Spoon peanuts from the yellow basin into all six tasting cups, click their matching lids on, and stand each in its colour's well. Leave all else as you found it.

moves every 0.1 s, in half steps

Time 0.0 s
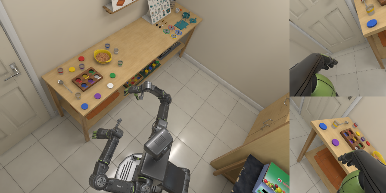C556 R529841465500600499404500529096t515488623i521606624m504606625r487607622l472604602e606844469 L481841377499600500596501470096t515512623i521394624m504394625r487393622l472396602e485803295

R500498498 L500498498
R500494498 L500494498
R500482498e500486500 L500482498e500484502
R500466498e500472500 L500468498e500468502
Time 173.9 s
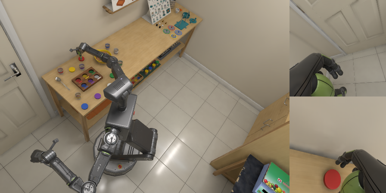C556 R400871587500600494452505588073t515503624i524591626m506592625r490541566l479540559e483824539 L387845335500600500596500473026t515474625i524433626m506433626r490460566l479461560e471811283

R508504549512482500500
R505502525508492501500
hold
hold
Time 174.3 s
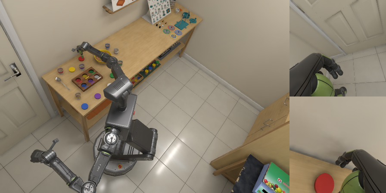C556 R400872594500600500446500584073t515503624i524591626m506592625r490541566l479540559e482824539 L387845335500600500596500473026t515474625i524433626m506433626r490460566l479461560e471811283

hold
hold
R500496498
R501496496
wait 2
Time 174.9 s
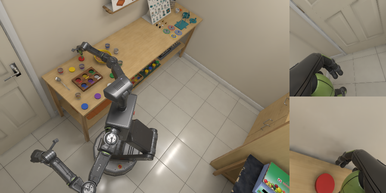C556 R400872594500600500446500584073t515503624i524591626m506592625r490541566l479540559e483824539 L387845335500600500596500473026t515474625i524433626m506433626r490460566l479461560e471811283

R504518497
R506538497
R506548499
R506548499
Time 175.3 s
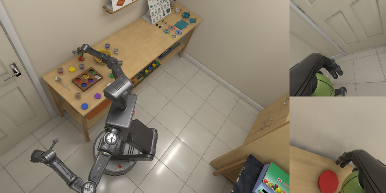C556 R401877594500600500446500584073t515503624i524591626m506592625r490541566l479540559e483827539 L387845335500600500596500473026t515474625i524433626m506433626r490460566l479461560e471811283

R504542497e502510498
R502530498
R502514500
hold
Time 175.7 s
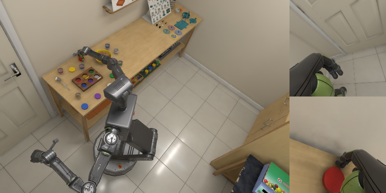C556 R401885593500600500446500584073t515503624i524591626m506591625r490541566l479540559e483829538 L387845335500600500596500473026t515474625i524433626m506433626r490460566l479461560e471811283

hold
Rt500499500m501500501
Rt500505500i500496500m501495501
R502502498
R500498498t500506500i500496500
